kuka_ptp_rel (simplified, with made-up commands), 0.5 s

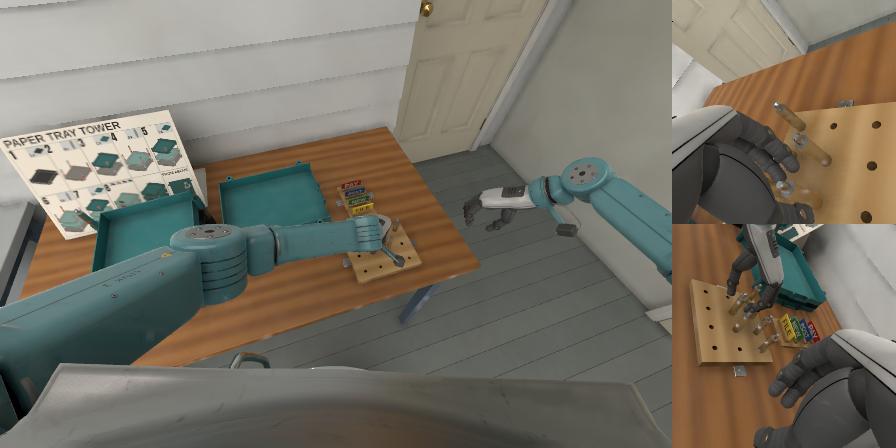R joints 40 50 -44 69 95 -61 -66, 488 -345 162, 0 0 -100, 46 89 1, 30, tips 15 24 125, 24 69 126, 7 69 126. L joints 52 -6 -92 52 20 -46 63, 476 -98 68, 0 0 -100, -92 38 0, 30, tips 15 -24 125, 24 -69 126, 6 -70 125. Torso joints 432. Base. Camera 103 2 716, 56 2 -83, 3 -100 0

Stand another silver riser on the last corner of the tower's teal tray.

R: GRIP(30.0)
L: PTP_REL {A1 -0.41, A2 -0.56, A3 0.00, A4 -1.73, A5 -0.14, A6 1.15, A7 -0.28}
L: GRIP(30.6)
